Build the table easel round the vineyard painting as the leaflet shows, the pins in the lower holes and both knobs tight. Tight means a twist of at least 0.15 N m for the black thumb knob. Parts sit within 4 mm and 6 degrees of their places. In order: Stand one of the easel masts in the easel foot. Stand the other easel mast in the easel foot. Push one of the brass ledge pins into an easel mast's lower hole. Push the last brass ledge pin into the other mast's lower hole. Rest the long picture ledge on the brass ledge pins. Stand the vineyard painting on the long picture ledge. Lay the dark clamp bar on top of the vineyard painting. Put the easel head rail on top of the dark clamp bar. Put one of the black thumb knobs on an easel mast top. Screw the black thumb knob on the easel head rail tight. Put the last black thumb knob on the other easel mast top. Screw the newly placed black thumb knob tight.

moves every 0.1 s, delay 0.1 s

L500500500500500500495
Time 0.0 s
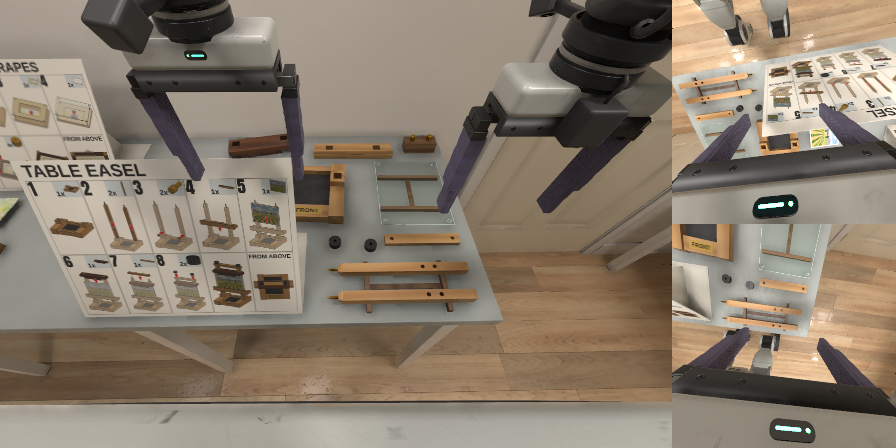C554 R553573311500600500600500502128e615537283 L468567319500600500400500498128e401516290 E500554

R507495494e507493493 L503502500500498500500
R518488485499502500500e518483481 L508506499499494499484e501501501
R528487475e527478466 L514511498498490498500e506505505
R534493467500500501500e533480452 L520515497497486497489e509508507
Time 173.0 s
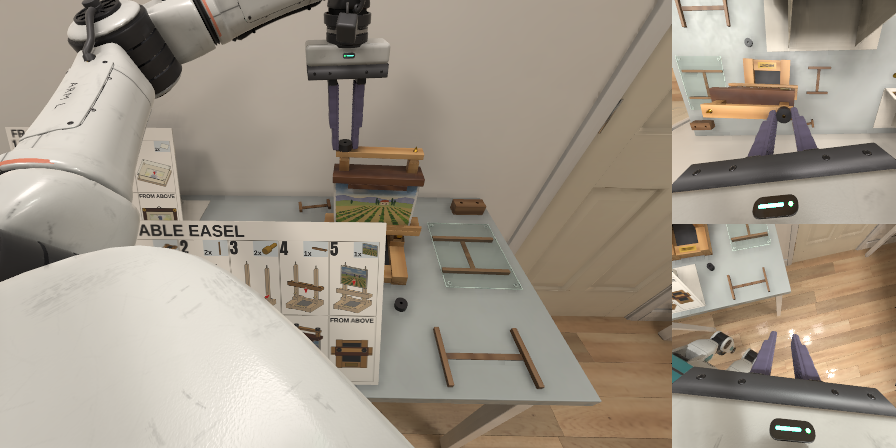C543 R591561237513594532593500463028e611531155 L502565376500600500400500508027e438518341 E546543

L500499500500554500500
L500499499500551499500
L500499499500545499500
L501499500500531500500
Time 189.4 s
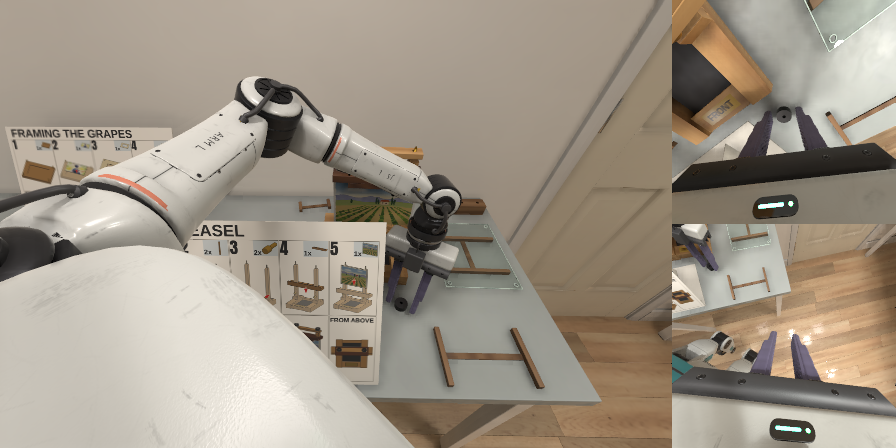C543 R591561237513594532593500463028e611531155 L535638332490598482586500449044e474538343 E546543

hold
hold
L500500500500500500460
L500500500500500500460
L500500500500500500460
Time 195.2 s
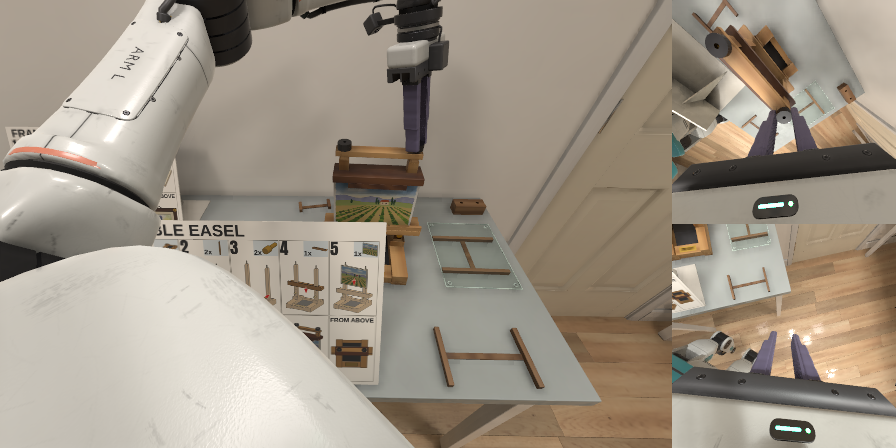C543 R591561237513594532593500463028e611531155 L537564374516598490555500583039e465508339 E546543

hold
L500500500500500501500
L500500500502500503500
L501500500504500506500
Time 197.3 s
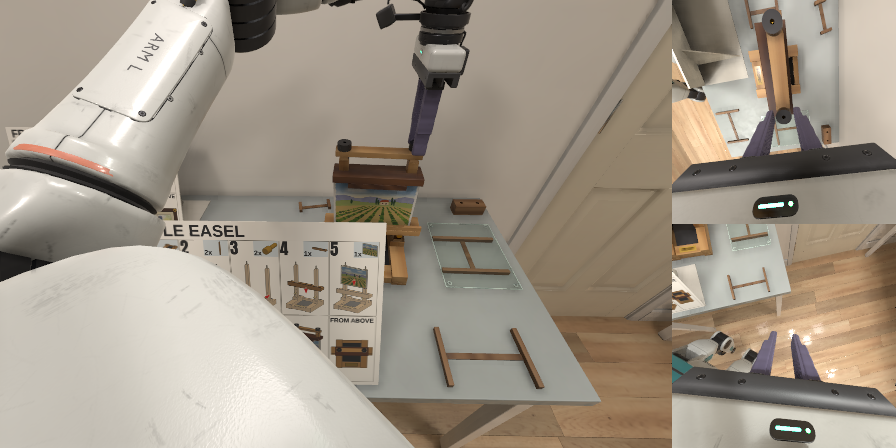C543 R591561237513594532593500463028e611531155 L537565374500600500490500599036e474503335 E546543

L500500500500480500500
L500500500500490500500
L500500500500497500500
hold
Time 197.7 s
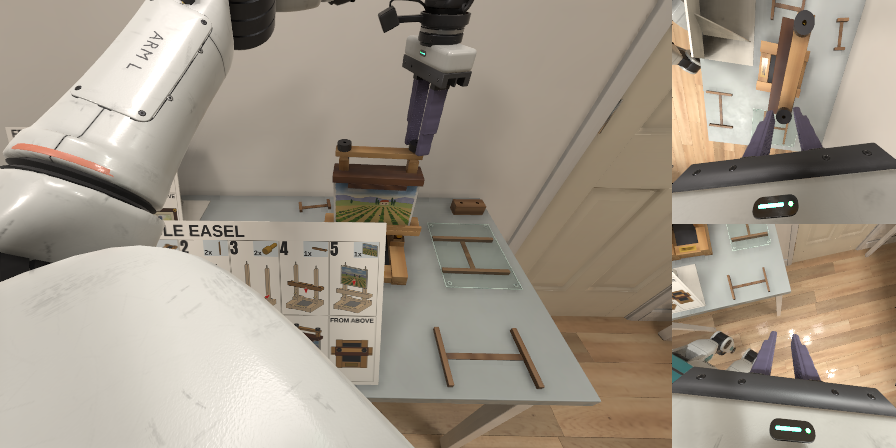C543 R591561237513594532593500463028e611531155 L537565374500600500471500596036e474503334 E546543

L500500500500500500464
hold
hold
hold
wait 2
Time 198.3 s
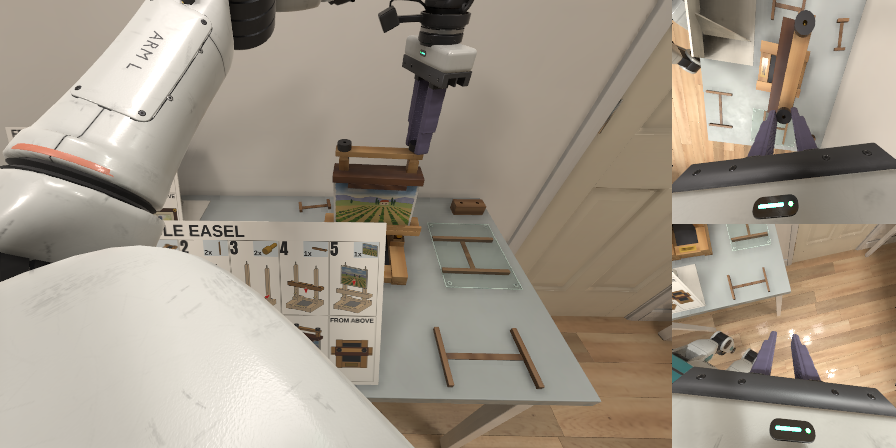C543 R591561237513594532593500463028e611531155 L537565374500600500471500596027e474503334 E546543

L500500500500503500500
L500500500500516500500
L500500500500531500500
L500500500500544500500
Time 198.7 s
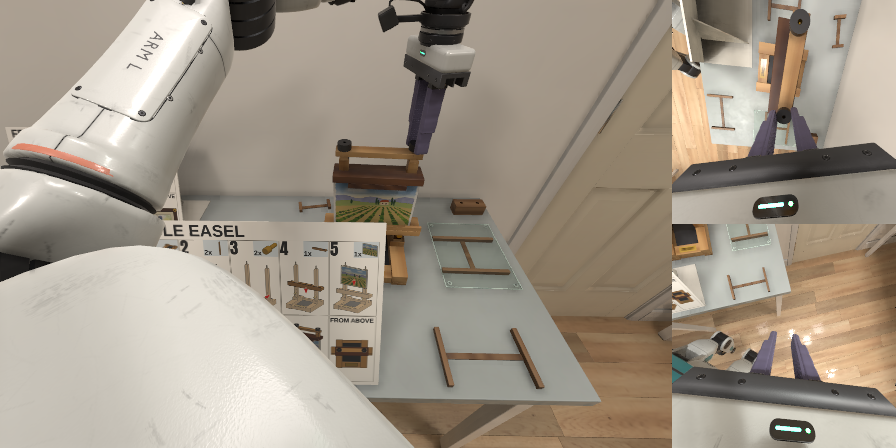C543 R591561237513594532593500463028e611531155 L537565374500600500488500599027e473504335 E546543

L500500500500551500500
L500500500500553500500
L500500500500554500500
L500500500500555500500
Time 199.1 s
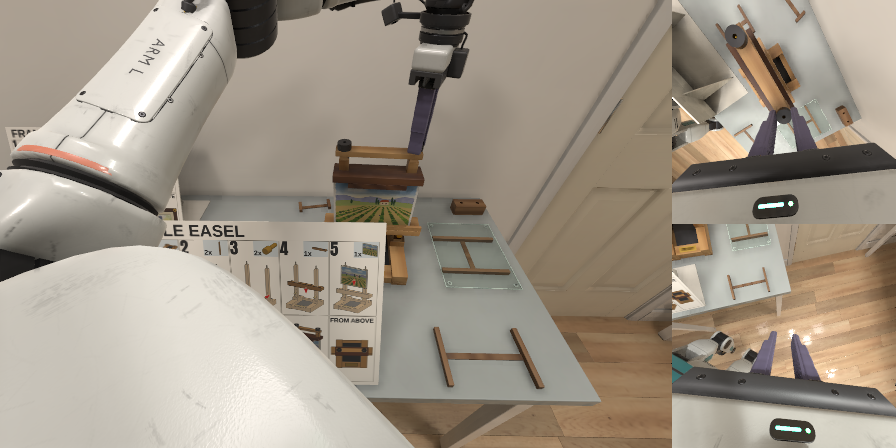C543 R591561237513594532593500463028e611531155 L537565374499600500567501574027e473506336 E546543

L500500500500554500500
L500500500500554500500e499501500
L500500500500554499500
L500500500500554499500
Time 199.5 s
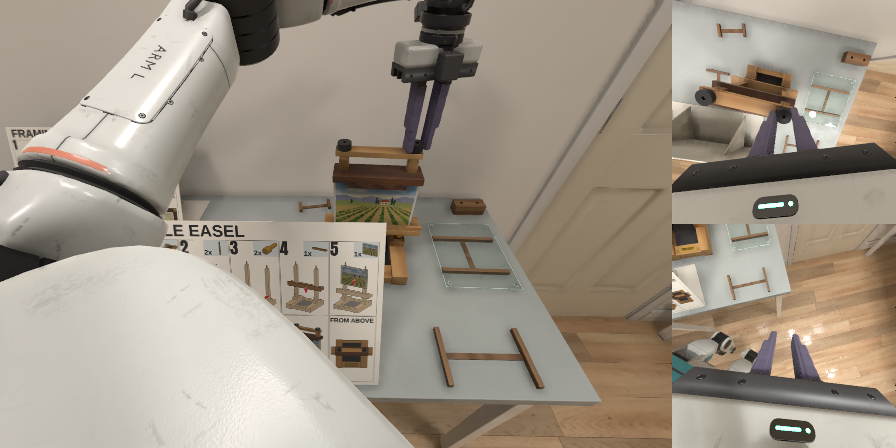C543 R591561237513594532593500463028e611531155 L537565374500600500600500501027e473507337 E546543

L501500500500555500500
L501500500500555500500
L501500500500554500500
L501500500500554499500
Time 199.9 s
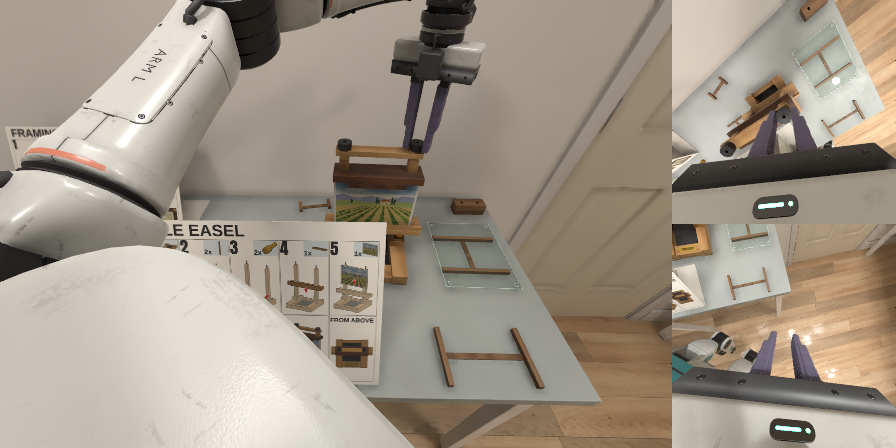C543 R591561237513594532593500463028e611531155 L537565374499600501569501428027e473509338 E546543

L501500500499554500500
L501500500500555500500
L501500499500555500500e498500500
L500500499499554500500
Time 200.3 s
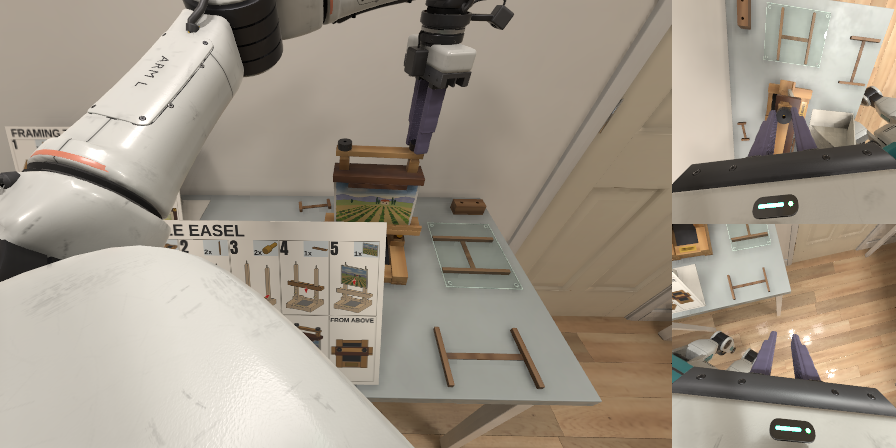C543 R591561237513594532593500463028e611531155 L537565374500600501504501400027e472510338 E546543

L501500500499554500500
L501500500499554500500
L500500499499554500500
L500500499500555500500
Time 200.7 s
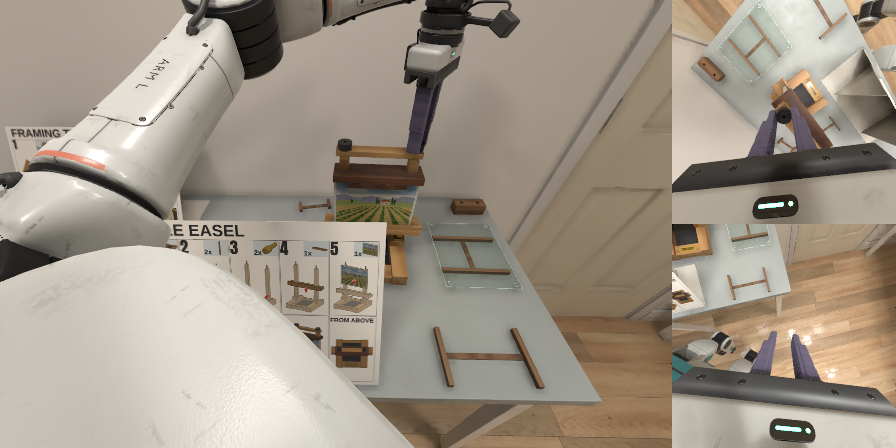C543 R591561237513594532593500463028e611531155 L537565374500600500430500428027e472512339 E546543

L500500499499555500500
L501500499499554500500
L500500499500554500500
L500500499500554500500e500499500
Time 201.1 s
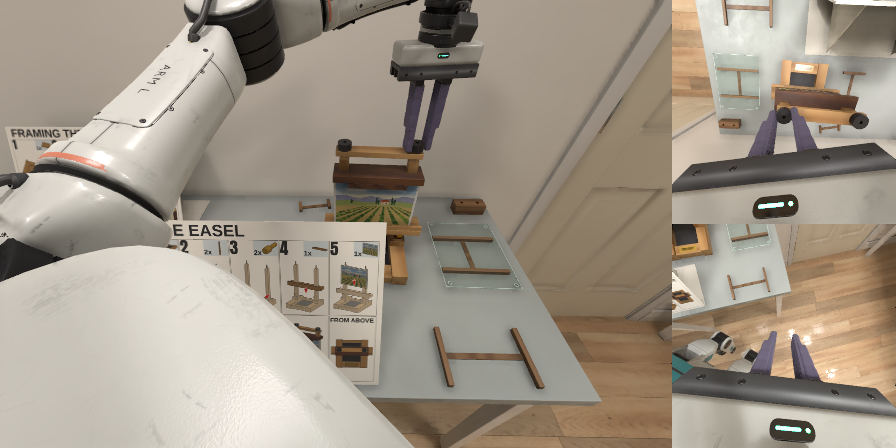C543 R591561237513594532593500463028e611531155 L537565374500600500401500513027e472514339 E546543

L500500500500553500500
L500500500500548500500
L500499500500539500500
L500499500500523500500
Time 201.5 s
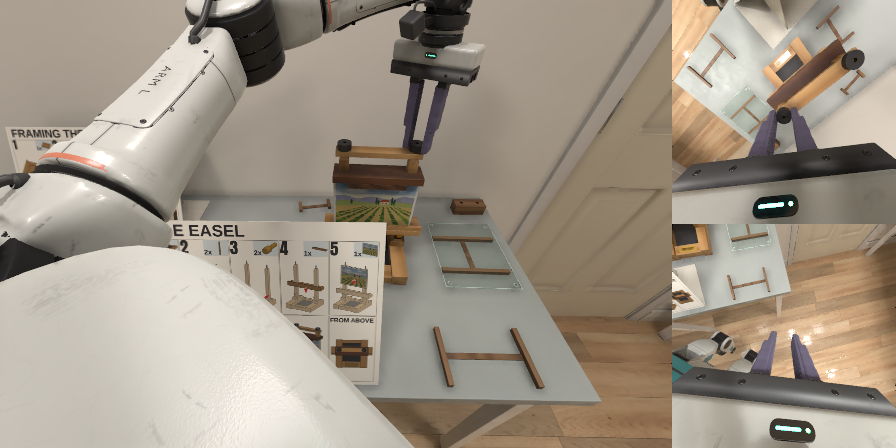C543 R591561237513594532593500463028e611531155 L537565374500600500428500570027e472514339 E546543

hold
hold
hold
hold
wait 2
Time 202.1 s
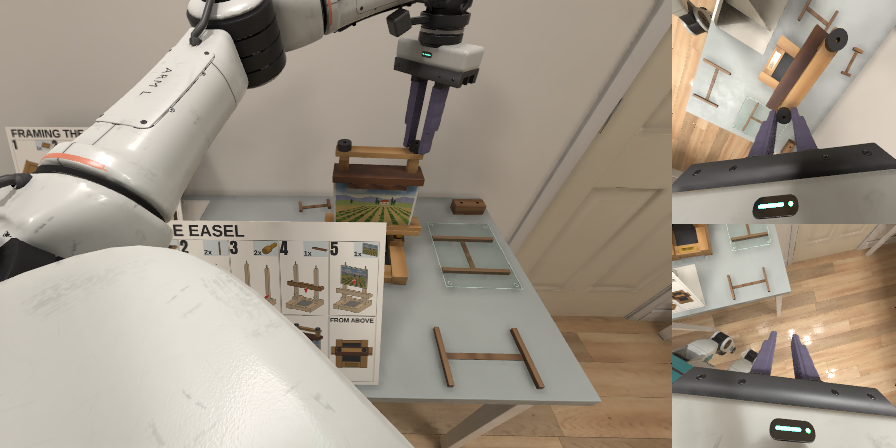C543 R591561237513594532593500463028e611531155 L537565374500600500438500578027e472514339 E546543

hold
L500498500500500500514
L500498500500500500510
hold
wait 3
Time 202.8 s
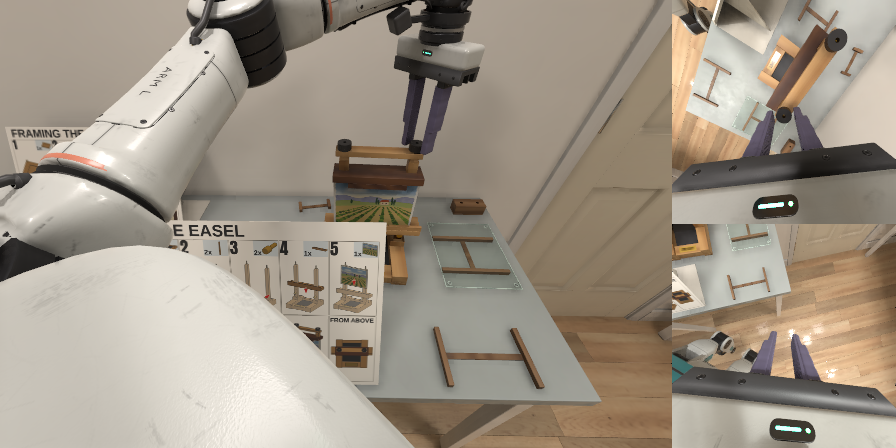C543 R591561237513594532593500463028e611531155 L537565374500600500438500578037e473514339 E546543

L500501500500492500500
L500501500500477500500
L500501500500464500500
L500500500500455500500
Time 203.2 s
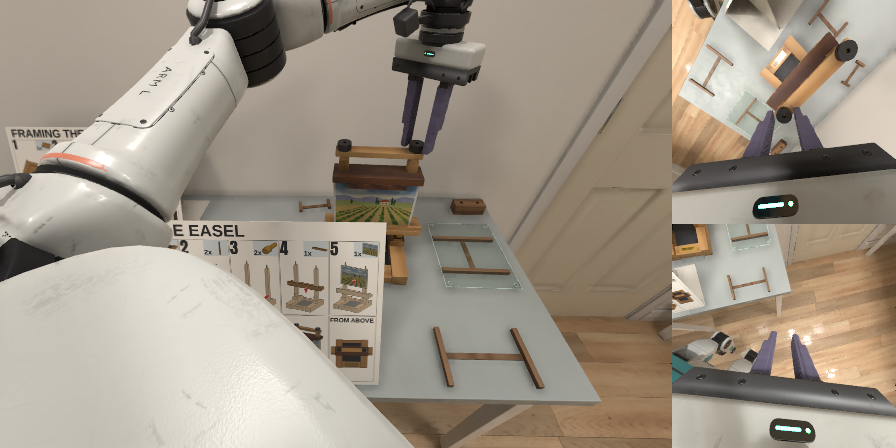C543 R591561237513594532593500463028e611531155 L537565374500600500417500556037e472514339 E546543

L500500500500450500500
L500500500500449500500
L500500500500449500500e499495498
L500500500500448500500
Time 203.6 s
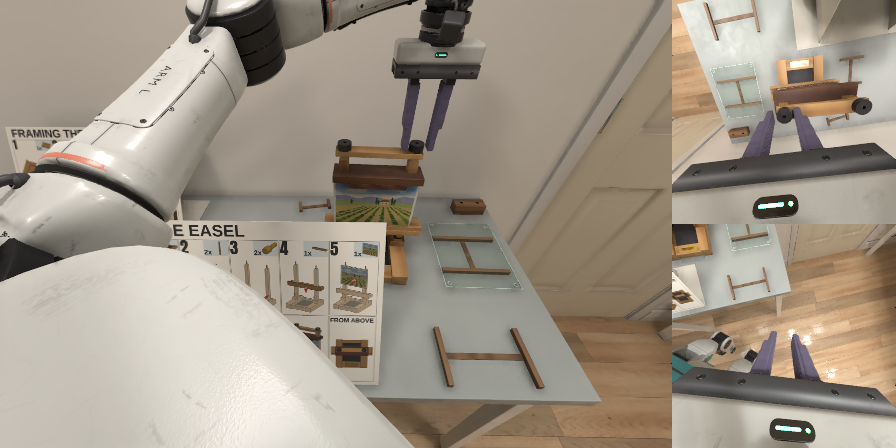C543 R591561237513594532593500463028e611531155 L537565374500600500401500483037e472513339 E546543

L500500500500448500500
L500500500500449499500
L500500500500449499500
L499500500500449500500
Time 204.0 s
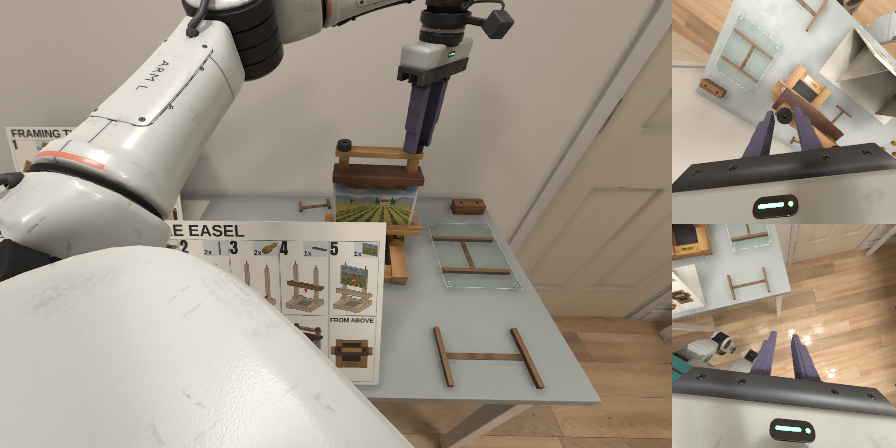C543 R591561237513594532593500463028e611531155 L537565374500600500450500413037e472512339 E546543

L500500500500449500500e501495498
L500500500500448500500
L500500500500448500500
L500500500500449499500
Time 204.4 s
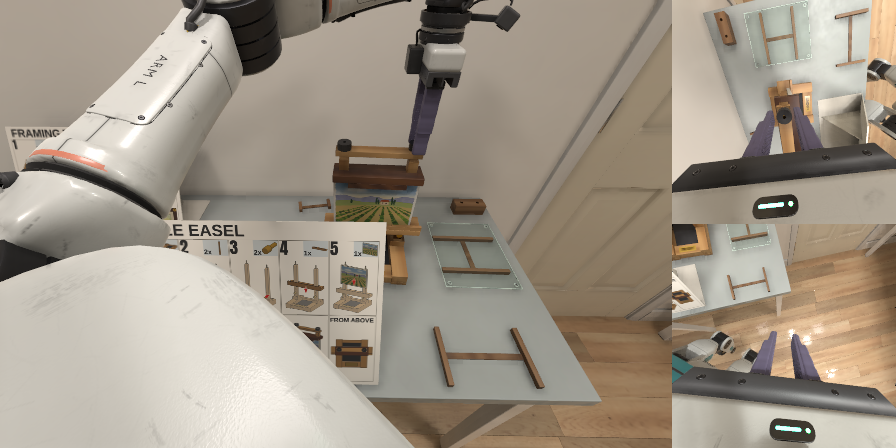C543 R591561237513594532593500463028e611531155 L537565374500600500525500403037e473510338 E546543

L500500500500449499500
L500500500500448500500
L500500500500448500500e501493497
L500500500500449500500
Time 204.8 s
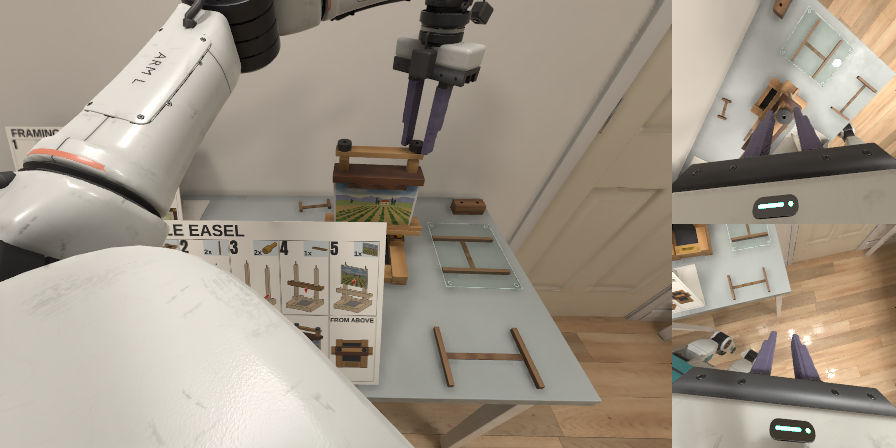C543 R591561237513594532593500463028e611531155 L537565374500600500581500441037e472508337 E546543

L500499500500449500500
L500500500500449500500
L500500500500449500500
L500500500500449500500
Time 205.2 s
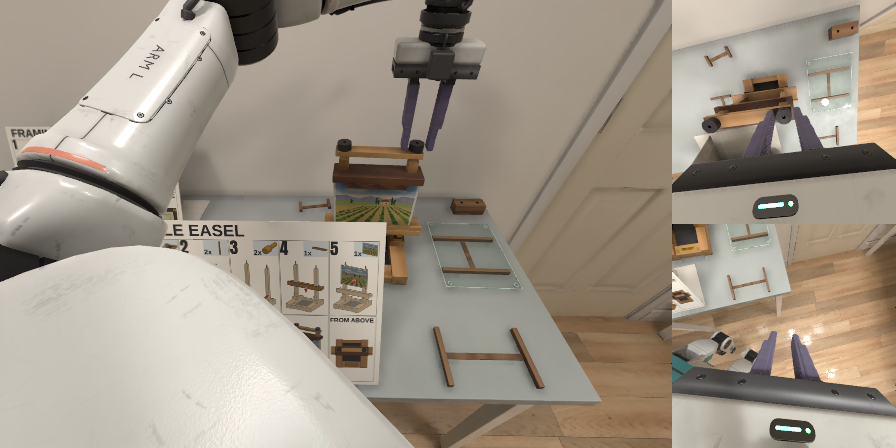C543 R591561237513594532593500463028e611531155 L537565374500600500599500514037e473507337 E546543

L500500500500448500500
L500500500500448500500
L500500500500449500500
L500500500500449500500
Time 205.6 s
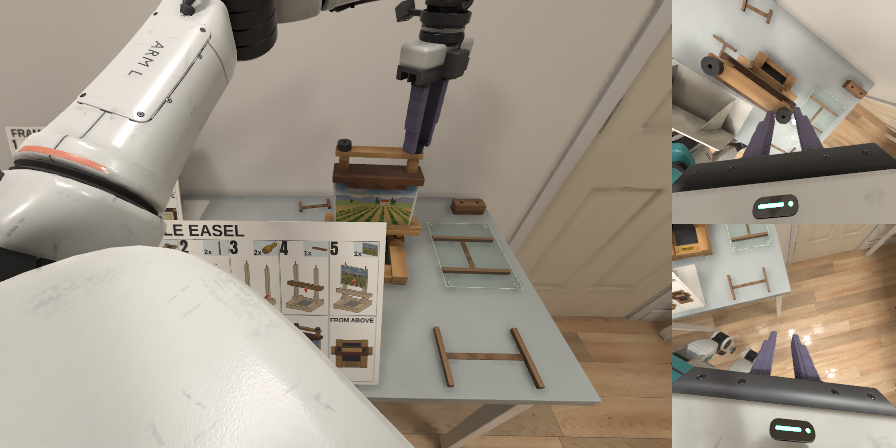C543 R591561237513594532593500463028e611531155 L537565374500600500553500585037e473505336 E546543

L500500500500449500500e502493496
L500500500500448500500
L500500500500456500500
L500501500499470500500
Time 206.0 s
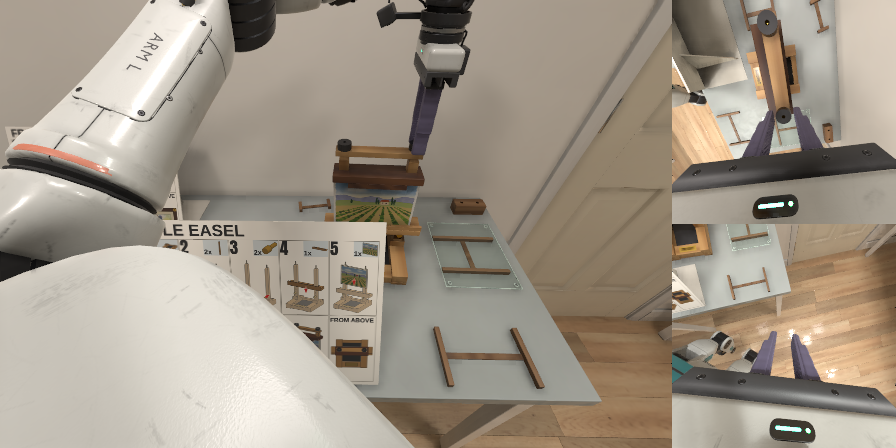C543 R591561237513594532593500463028e611531155 L537565374500600500487500599037e474503335 E546543

L500500500500484500500
L500500500500494500500
L500500500
hold
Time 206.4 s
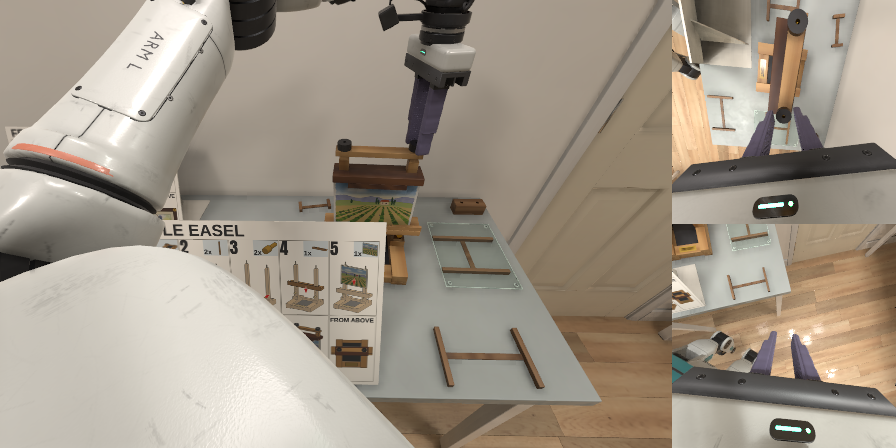C543 R591561237513594532593500463028e611531155 L537565374500600500477500597037e474503334 E546543

L500500500500500500464
hold
hold
hold
hold
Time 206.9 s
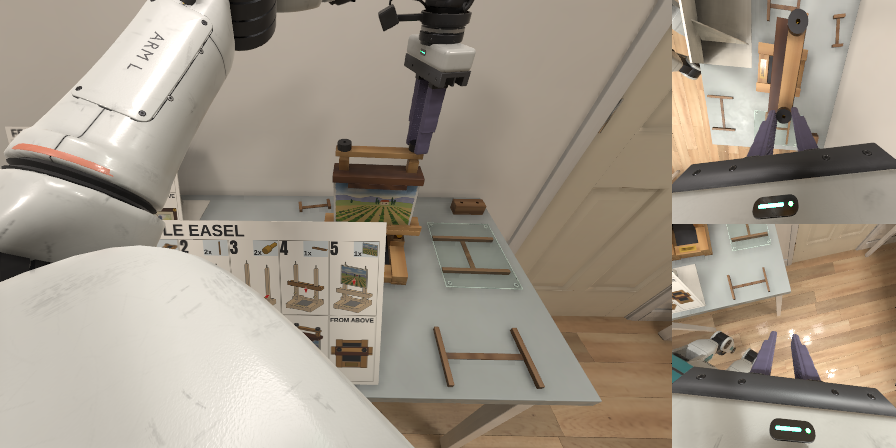C543 R591561237513594532593500463028e611531155 L537565374500600500477500597027e474503334 E546543

hold
L500500500500509500500
L500500500500524500500
L500500500500538500500
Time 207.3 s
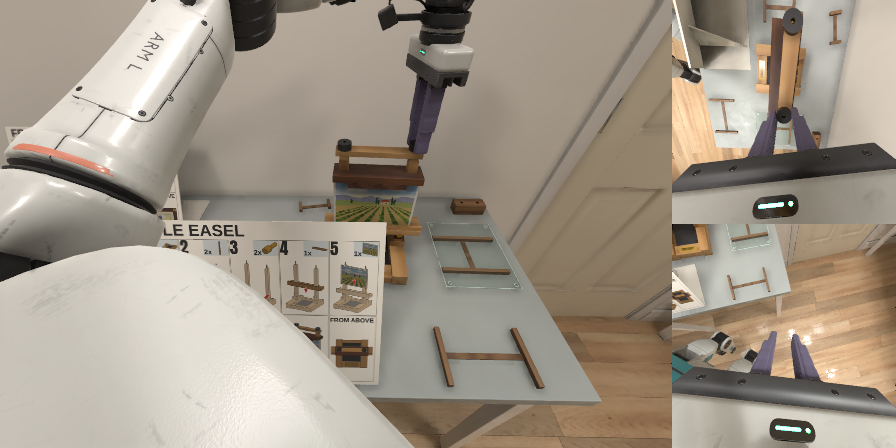C543 R591561237513594532593500463028e611531155 L537565374500600500501500600027e474503335 E546543

L500500500500548500500
L500500500500552500500
L500500500500554500500
L500500500500554500500
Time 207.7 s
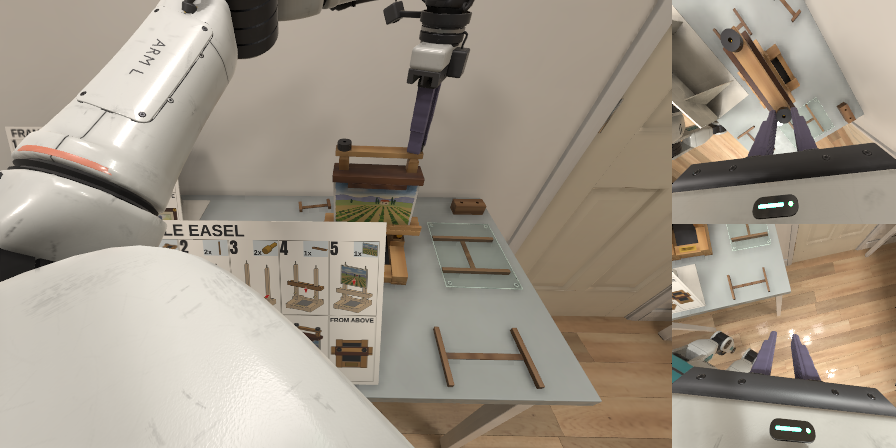C543 R591561237513594532593500463028e611531155 L537565374499600500572501570027e473506336 E546543

L500500500500554500500
L500500500500554499500e497500501
L500500500500555499500
L500500500500555500500
